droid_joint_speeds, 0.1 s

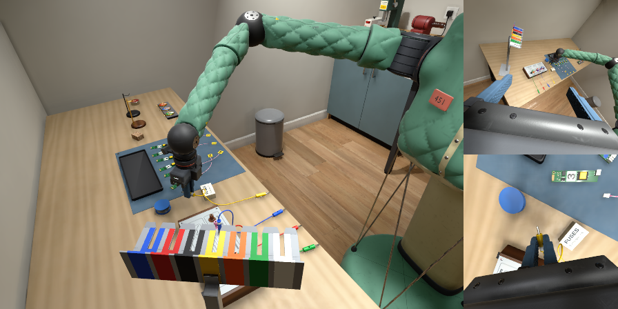R joints 104 35 -122 90 -83 66 -88, 876 -214 846, 7 -5 -100, -65 -76 -1, 11. L joints 50 70 11 132 -72 88 33, 490 374 1368, 63 -56 -54, -54 -81 22, 110. Torso joints 613. Camera 905 470 1453, -21 -79 -58, -95 30 -6

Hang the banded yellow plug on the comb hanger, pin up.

[0.12, 0.18, 0.16, 0.17, 0.42, 0.25, 0.41, 1.00, 0.00, 0.00, 0.00, 0.00, 0.00, 0.00, 0.00, 0.00, 0.001]
